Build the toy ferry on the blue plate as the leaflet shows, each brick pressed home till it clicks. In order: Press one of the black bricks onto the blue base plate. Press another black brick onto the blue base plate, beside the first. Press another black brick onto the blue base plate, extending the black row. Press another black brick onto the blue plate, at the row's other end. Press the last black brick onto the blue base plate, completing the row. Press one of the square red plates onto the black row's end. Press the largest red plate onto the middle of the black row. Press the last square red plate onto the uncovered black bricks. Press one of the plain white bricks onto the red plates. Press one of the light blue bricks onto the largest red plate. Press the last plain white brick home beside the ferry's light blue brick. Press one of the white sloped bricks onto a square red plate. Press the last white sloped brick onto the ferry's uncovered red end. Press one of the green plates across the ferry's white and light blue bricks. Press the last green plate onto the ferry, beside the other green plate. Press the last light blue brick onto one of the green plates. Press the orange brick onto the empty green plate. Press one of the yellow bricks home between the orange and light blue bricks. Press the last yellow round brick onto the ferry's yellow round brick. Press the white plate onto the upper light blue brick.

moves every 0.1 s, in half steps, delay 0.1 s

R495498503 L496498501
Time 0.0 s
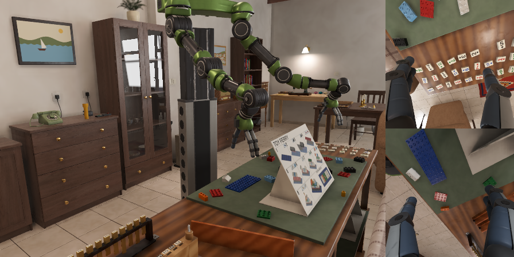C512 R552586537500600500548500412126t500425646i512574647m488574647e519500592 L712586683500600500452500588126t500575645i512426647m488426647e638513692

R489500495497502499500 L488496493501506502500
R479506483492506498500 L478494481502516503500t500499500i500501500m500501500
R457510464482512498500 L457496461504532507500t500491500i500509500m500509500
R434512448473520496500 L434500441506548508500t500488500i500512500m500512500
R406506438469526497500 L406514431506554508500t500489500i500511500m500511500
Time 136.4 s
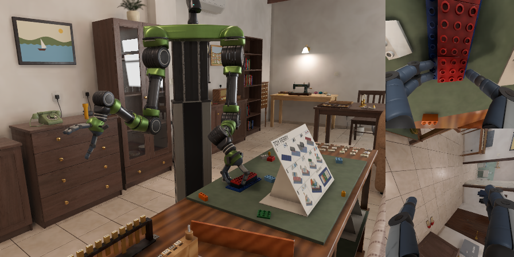C512 R376576537453552429470415457126t500425646i512574647m488574647e438576631 L547630553512599490573485434056t500537636i512464636m488464636e553577653

L516458509520500523500t500488494i500512494m500512494
L509476506i500512495m500512495
Lt500490498i500511498m500511499
Li500506500m500505500
Lt500495500i500505500m500505500
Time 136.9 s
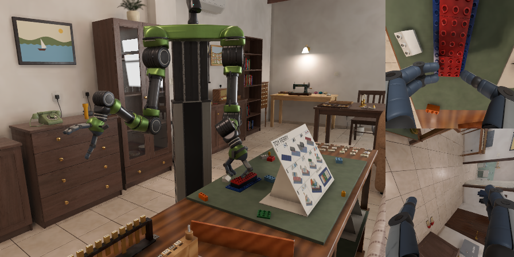C512 R376576537453552429470415457126t500425646i512574647m488574647e438576631 L549624554500600500574500433031t500525630i512477631m488477631e554576650

Lt500495500i500505500m500505500
Lt500498499i500502499m500502499
Lt500497500i500502500m500503500
Lt500498499i500501499m500501499
L501500502t500500501i500500501m500500501
L501508502t500498499i500502499m500501499
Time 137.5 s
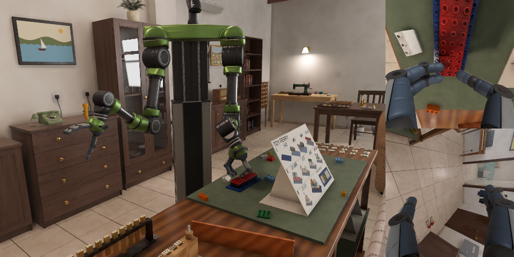C512 R376576537453552429470415457126t500425646i512574647m488574647e438576631 L549624554500600500574500433021t500519629i512481630m488482630e554576650

L501516502t500500501i500501500m500501500
L502522503m500501500
L502524503
L503524505
L502524503
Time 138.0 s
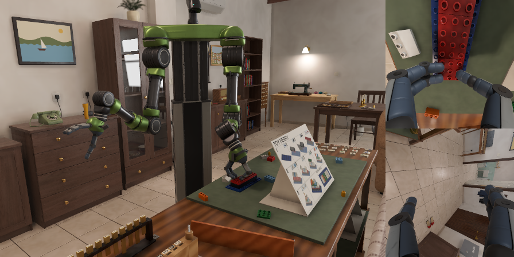C512 R376576537453552429470415457126t500425646i512574647m488574647e438576631 L549628554500600500574500433019t500519630i512482630m488482630e554576650

L502526506
L502534506i500499501
Li500499502m500499502
hold
Lt500501502m500500501
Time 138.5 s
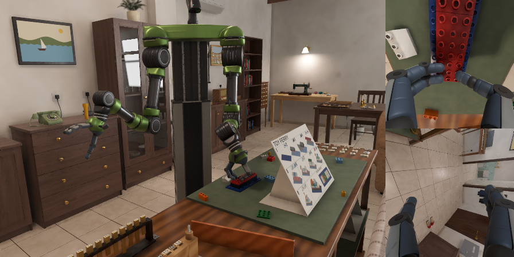C512 R376576537453552429470415457126t500425646i512574647m488574647e438576631 L549629554500600499574499433018t500517627i512482629m488482629e554576650

L501528509t500499501i500501501m500501500
hold
L501524509
L502504506
L502486503t500501502
L501482502t500503503i500498502m500498502
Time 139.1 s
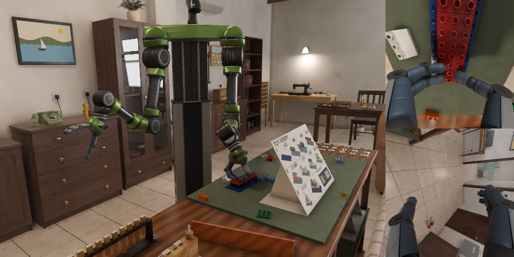C512 R376577537453552429470415457126t500425646i512574647m488574647e437576631 L549629554500600500574500433015t500516627i512484629m488484629e554576650

Lt500508502i500493501m500494501
Lt500510502i500491501m500491501
hold
hold
hold
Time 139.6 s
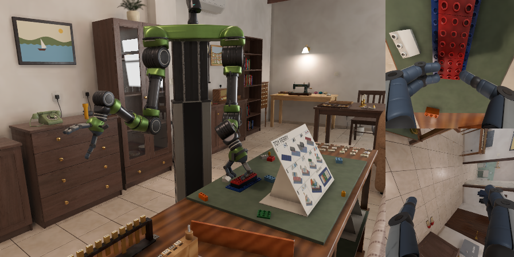C512 R376576537453552429470415457126t500425646i512574647m488574647e437576631 L549627554500600500574500433034t500526629i512475631m488475630e554576650

hold
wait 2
L502498503
hold
L501496502
L501488502
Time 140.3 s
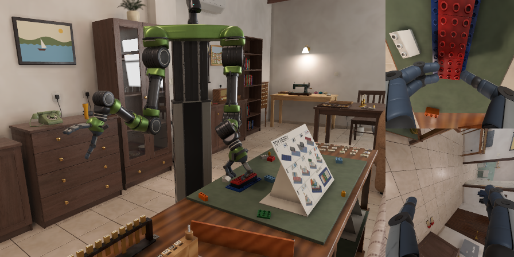C512 R376576537453552429470415457126t500425646i512574647m488574647e438576631 L549626554500600500574500433035t500527629i512475631m488474631e554576650

L501478502
L501472502
L501472502
L501480502
hold
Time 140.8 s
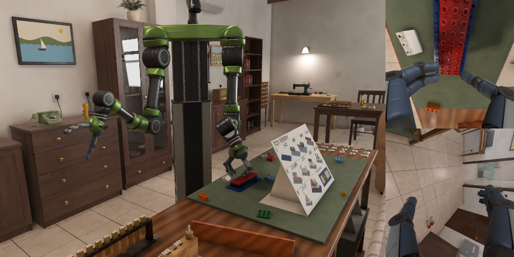C512 R376576537453552429470415457126t500425646i512574647m488574647e438576631 L549622554500600500574500433035t500527629i512475631m488474631e554576650

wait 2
Li500499500
Lt500507506i500494506m500494506
Lt500522515i500479514m500479514
Lt500538516i500463516m500463516
Lt500538511i500459510m500459510
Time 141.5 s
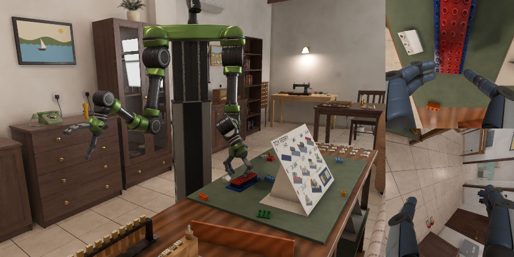C512 R376576537453552429470415457126t500425646i512574647m488574647e438576631 L549621554500600500574500433074t500546643i512455644m488455644e554576650

hold
Lt500514499i500486499m500486499
hold
hold
L513498506499488503500
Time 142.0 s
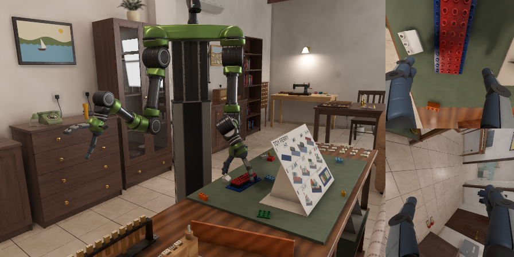C512 R376576537453552429470415457126t500425646i512574647m488574647e438576631 L549621554500600500574500433126t500574646i512427647m488427647e554576650

L530500509498476504500t500496500i500504500m500504500
L553500515496456508500t500488500i500512500m500512500
L571500520495442511500m500512500
L587500526493428512500t500490500i500511500m500511500
L595498530493420512500t500490500i500511500m500511500
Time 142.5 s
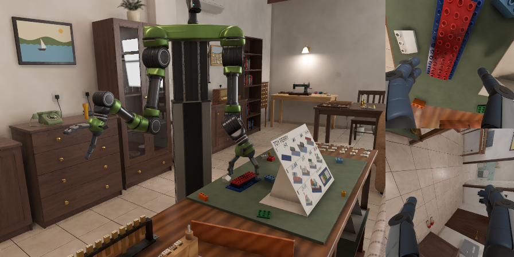C512 R376576537453552429470415457126t500425646i512574647m488574647e438576631 L560621557494600497591504460106t500562646i512439647m488439647e556576651

L597500534492418510500t500489500i500511500m500512500
L594498533491420508500t500490500i500511500m500511500
L590498534492424506500t500490500i500511500m500511500
L584496532493428504500t500490500i500511500m500512500
L578498534493434504500t500490500i500511500m500510500
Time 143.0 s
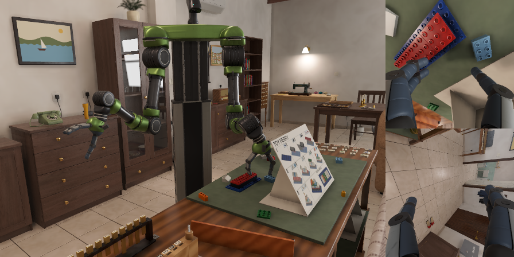C512 R376576537453552429470415457126t500425646i512574647m488574647e438576631 L579621563493599486598510516075t500548646i512455647m488455647e559577653

L577498535494436502500t500491500i500504500m500505500
L576496541494440502500t500496500i500504500m500504500
L577494543494440502500t500500499i500501500m500501500
L580492547495442503500t500497499i500505499m500505499
L583492552497442502500t500500499i500500499m500501500
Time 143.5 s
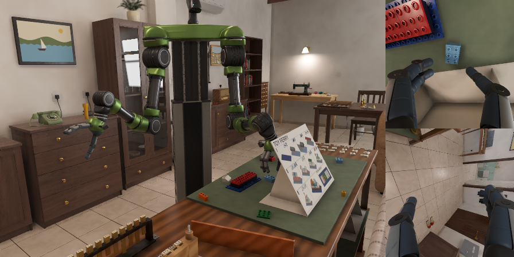C512 R376576537453552429470415457126t500425646i512574647m488574647e438576631 L596620571498598479581514558061t500540645i512461647m488462647e562577655

L584490564499452503500t500496500i500503500m500503500
L581490574502462503500t500499500i500499500m500499500
L575486580506478506500m500499500
L568486584509488506500
L567484585512496507500
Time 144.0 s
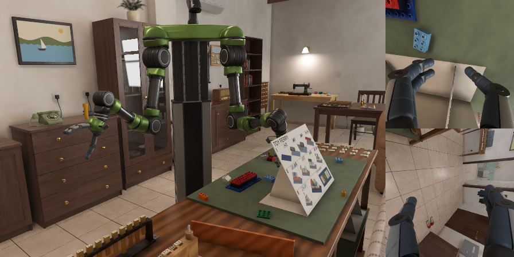C512 R376576537453552429470415457126t500425646i512574647m488574647e438576631 L612618584500598480563515576058t500538645i512462646m488463646e563577658

L566486588512498507500
L569486589512500507500
L570488590512500507500
L572490586509498503500
L575494580510494501500
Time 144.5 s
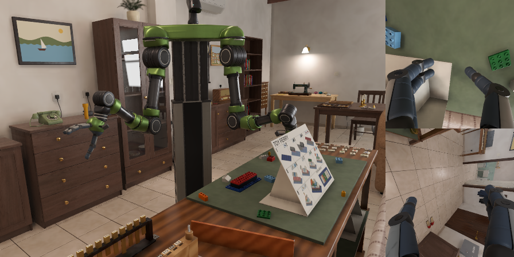C512 R376576537453552429470415457126t500425646i512574647m488574647e437576631 L628616605495599488561512578058t500538645i512462646m488463646e565578661

L580500572509488499500
L582504568509484499500
L588510566508482497500
L594512565509480496500
L606520568509476496500
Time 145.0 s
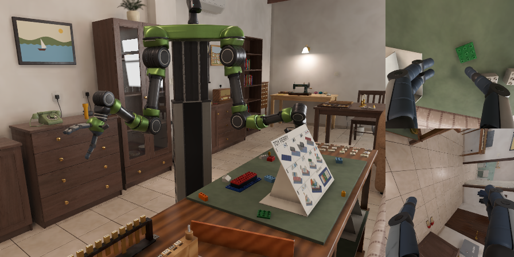C512 R376576537453552429470415457126t500425646i512574647m488574647e437576631 L646617619496600494552507585058t500538645i512462646m488463646e571577659

L616524572509472496500
L613530571509472496500
L600532563508476494500
L571532544505484497500
L542528527502490496500
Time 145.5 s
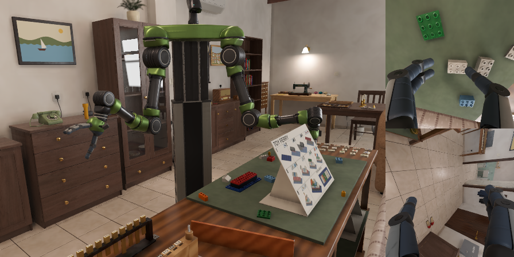C512 R376576537453552429470415457126t500425646i512574647m488574647e437576631 L668623633499600499536501593058t500538645i512462646m488463646e585573656

L518518512
L506508506
L499502503
hold
hold
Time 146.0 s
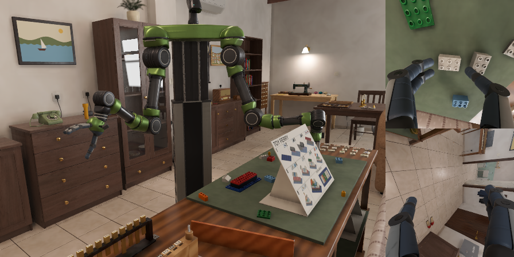C512 R376576537453552429470415457126t500425646i512574647m488574647e438576631 L670626635500600500534500594058t500538645i512462646m488463646e587573656

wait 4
L497498502
hold
hold
hold
L497512499
L497524499502500499500
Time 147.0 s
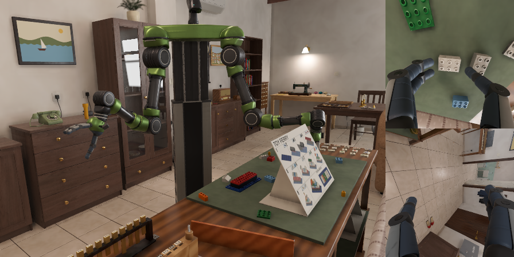C512 R376576537453552429470415457126t500425646i512574647m488574647e438576631 L670626635500600500534500594058t500538645i512462646m488463646e586573656

L497534499
L498530501
L498520501500500500500
hold
hold
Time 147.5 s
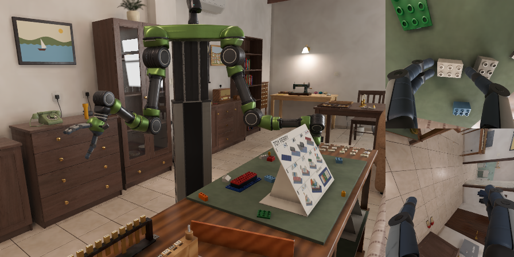C512 R376576537453552429470415457126t500425646i512574647m488574647e438576631 L670631634500600501534499594058t500538645i512462646m488463646e586573656

Lt500496500i500504500m500504500
Lt500495500i500505500m500505500
hold
Lt500495500i500505500m500505500
Lt500495500i500505500m500505500
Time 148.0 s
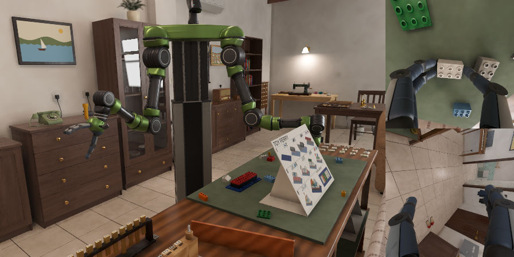C512 R376576537453552429470415457126t500425646i512574647m488574647e438576631 L670632634500600500534500594049t500533645i512467646m488467647e586573656

Lt500495500i500505500m500505500
Lt500500501i500505500m500501500
Lt500495499i500503499m500504499
Lt500484495i500511497m500512497
Lt500474491i500518495m500519495
Lt500473490i500520494m500521494
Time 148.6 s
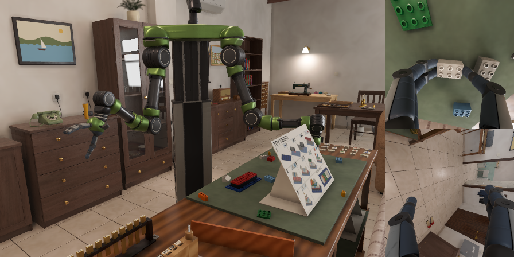C512 R376576537453552429470415457126t500425646i512574647m488574647e438576631 L670632634500600500534500594042t500530645i512470646m488470646e586573656

Li500521494m500522494
hold
hold
L498480501
L496464498500502500500
L476448482498510501500
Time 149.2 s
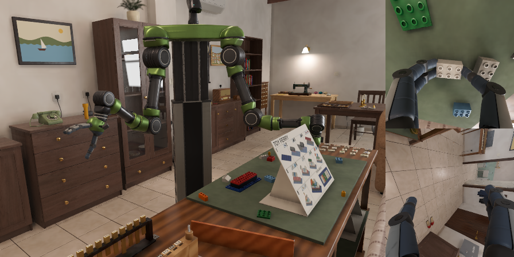C512 R376576537453552429470415457126t500425646i512574647m488574647e438576631 L670630634500600500534500594041t500528644i512470646m488470646e586573656

L448444462496522505500
L418446442494536506500
L398452431496544508500
L393462430496548508500
L398470434493546507500
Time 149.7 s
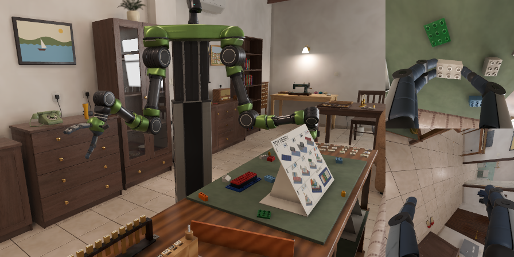C512 R376576537453552429470415457126t500425646i512574647m488574647e438576631 L656619624497600498553503585041t500528644i512470646m488470646e576576657

L406478443493544507500
L415484449494542506500
L419488451496542505500
L421492450496542505500
L419494448497542507500
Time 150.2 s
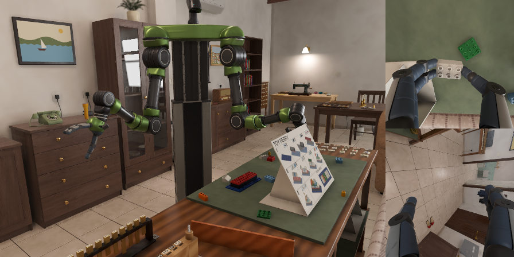C512 R376576537453552429470415457126t500425646i512574647m488574647e438576631 L636615611492600497577508563041t500528644i512470646m488470646e566578661

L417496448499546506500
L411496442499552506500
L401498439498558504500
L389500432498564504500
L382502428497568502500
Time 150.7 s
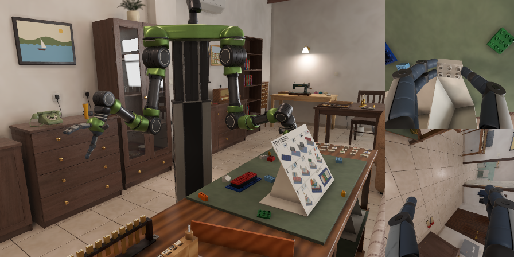C512 R376576537453552429470415457126t500425646i512574647m488574647e438576631 L617614599489599500595511530041t500528644i512470646m488470646e561578664

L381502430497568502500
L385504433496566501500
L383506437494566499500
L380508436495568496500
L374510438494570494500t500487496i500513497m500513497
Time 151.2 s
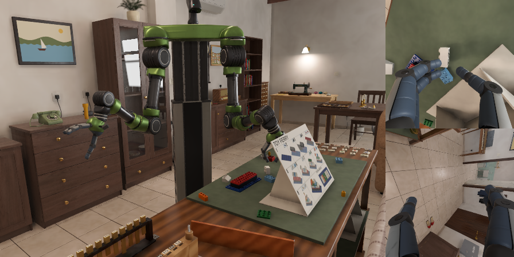C512 R376576537453552429470415457126t500425646i512574647m488574647e438576631 L592615584491599504598510481004t500508638i512486642m488487642e559578667

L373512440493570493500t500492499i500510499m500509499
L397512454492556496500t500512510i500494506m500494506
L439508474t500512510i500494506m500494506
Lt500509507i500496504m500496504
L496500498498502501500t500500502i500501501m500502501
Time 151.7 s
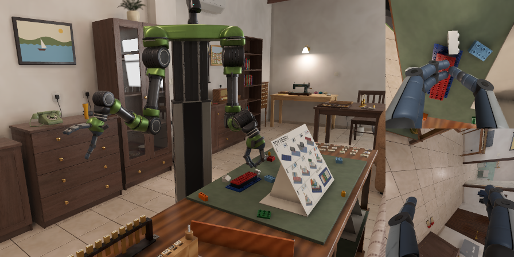C512 R376576537453552429470415457126t500425646i512574647m488574647e438576631 L571618574497600504583505444006t500512644i512488646m488488646e558578667

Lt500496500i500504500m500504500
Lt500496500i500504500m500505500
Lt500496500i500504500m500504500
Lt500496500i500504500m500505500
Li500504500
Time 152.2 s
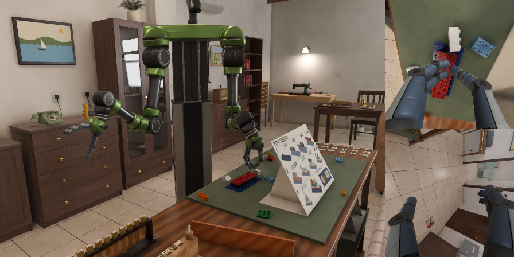C512 R376576537453552429470415457126t500425646i512574647m488574647e438576631 L570618574496600503582505444000t500508645i512492646m488493646e558578666

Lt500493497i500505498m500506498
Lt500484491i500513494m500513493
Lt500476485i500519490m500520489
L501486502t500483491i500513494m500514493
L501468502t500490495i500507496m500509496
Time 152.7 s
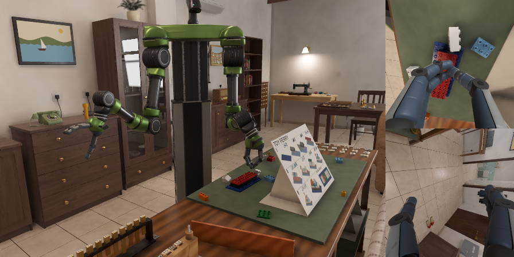C512 R376576537453552429470415457126t500425646i512574647m488574647e438576631 L570618574496600503582505444000t500501643i512498645m488498645e558578666

L519460521492494510500t500496497i500503498m500504498
L548466550481484525500t500508500i500492500m500492500
L564490570472476533500t500521502i500481502m500481501
L563514573470474534500t500524502i500479502m500478501
L541534554476480526500t500518502
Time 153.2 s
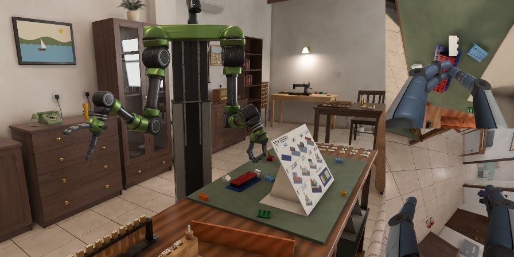C512 R376576537453552429470415457126t500425646i512574647m488574647e438576631 L577612581483598491586511451008t500513644i512487646m488488646e556578679

L523542530m500491501
L507534510i500497500
hold
Lt500500501m500501500
Li500501500m500501500
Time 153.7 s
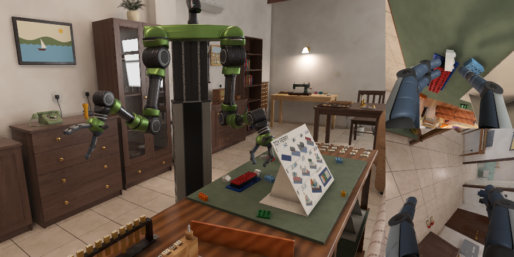C512 R376576537453552429470415457126t500425646i512574647m488574647e437576631 L581619585475595482588515455033t500526645i512475647m488475647e553577684

L501500504t500499500
hold
L501500502
hold
hold
hold
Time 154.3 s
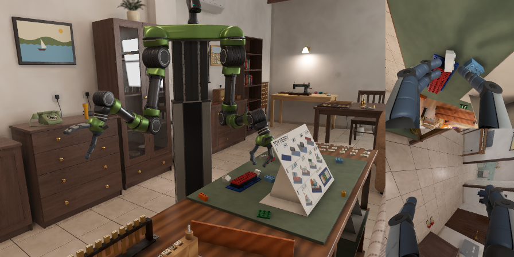C512 R376576537453552429470415457126t500425646i512574647m488574647e437576631 L581619586476595482588514455032t500525645i512476647m488476647e553577684

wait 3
L502500503
hold
hold
L501498502
hold
hold
L500502500
L497506499499498498500
L493518497
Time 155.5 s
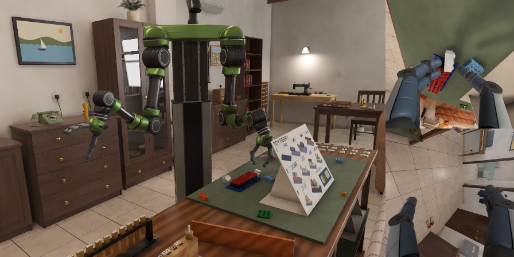C512 R376576537453552429470415457126t500425646i512574647m488574647e437576631 L581619586476595482588514456032t500525645i512476647m488476647e553577684

L492532496
L489544495
L488548493
L488542493
L494528494
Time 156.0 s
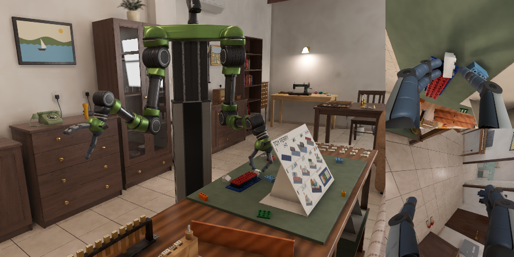C512 R376576537453552429470415457126t500425646i512574647m488574647e437576631 L579627584477596482589514456032t500525645i512476647m488476647e554577685

L499514498
hold
hold
Li500501500m500501500
Lt500496500i500505500m500506500
hold
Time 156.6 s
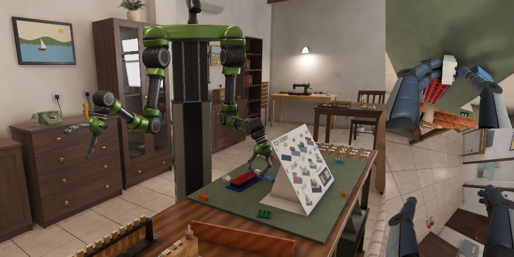C512 R376576537453552429470415457126t500425646i512574647m488574647e437576631 L579630583477595482589514456031t500525645i512477647m488476647e554577685

Lt500496500i500505500m500506500
Lt500496500i500505500m500506500
Lt500496500i500505500m500506500
Lt500501500i500501500m500503500
Lt500497499i500503499m500503499
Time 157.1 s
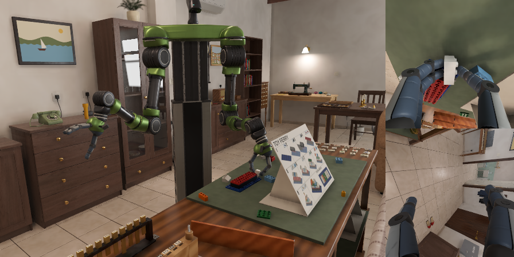C512 R376576537453552429470415457126t500425646i512574647m488574647e437576631 L579629584477595482589514456020t500520646i512482647m488483647e554577685

Lt500493497i500505497m500505497
Lt500489496i500507497m500507497
hold
hold
L499484503i500507498m500507497
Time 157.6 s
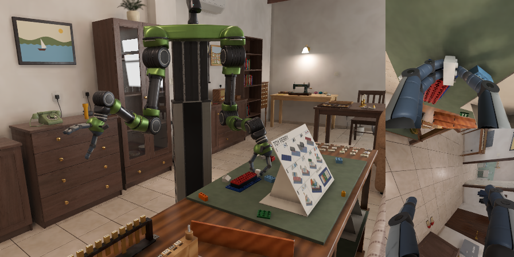C512 R376576537453552429470415457126t500425646i512574647m488574647e437576631 L579630583477596482589514456018t500519644i512483646m488484647e554577685

L502468503500498500500t500492498
L516454509505492497500
L534452518512482492500
L566466533521464488500
L588484549526448485500
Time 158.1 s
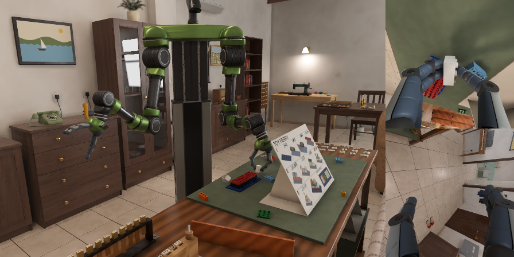C512 R376576537453552429470415457126t500425646i512574647m488574647e437576631 L582622585480597484592513462018t500519645i512483646m488484646e554577683

L604500558528436481500
L599508559528436477500
L581522549523448480500
L558534536516462484500
L532540522509478492500
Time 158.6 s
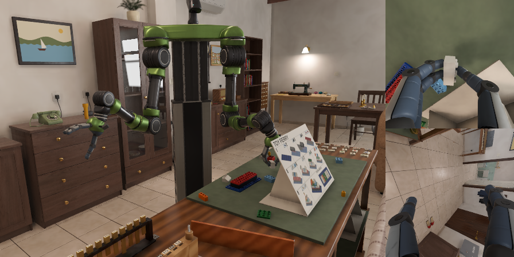C512 R376576537453552429470415457126t500425646i512574647m488574647e437576631 L600623595496600496600504502018t500519645i512483646m488484646e555578677

L514538510504490495500
L503528505
L501518502
L501510502
L501506502t500494498i500505498m500505498
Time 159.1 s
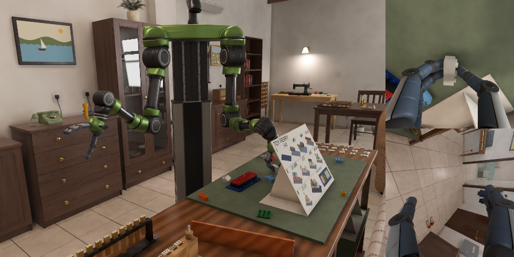C512 R376576537453552429470415457126t500425646i512574647m488574647e438576631 L604630598500600500599500511018t500519645i512483646m488484646e555578676

Lt500498500i500502500m500502500
Lt500501500i500499500m500499500
Lt500502500i500498500m500498500
Lt500503500i500497500m500497500
Lt500504500i500496500m500496500
